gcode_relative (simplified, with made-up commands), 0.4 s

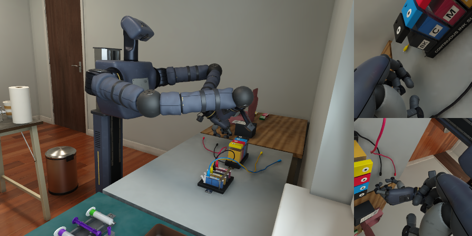R 580 45 239, 2 97 -23, -85 -10 -51, 6, tips 18 32 107, 18 63 108, 6 44 75, -10 40 66, -21 39 59. L 485 231 65, -2 37 -93, -99 -14 -3, 5, tips 18 -32 106, 18 -62 108, 6 -44 74, -10 -41 66, -21 -39 60. Base. Camera 858 -922 469, -48 84 -25, 86 51 6

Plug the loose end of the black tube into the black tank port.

T1 G91 G1 X0.0 Y0.0 Z0.0 A0.0 B0.0 C0.0 S6.7
T2 G91 G1 X-17.5 Y15.7 Z-21.5 A0.0 B0.0 C3.2 S5.7
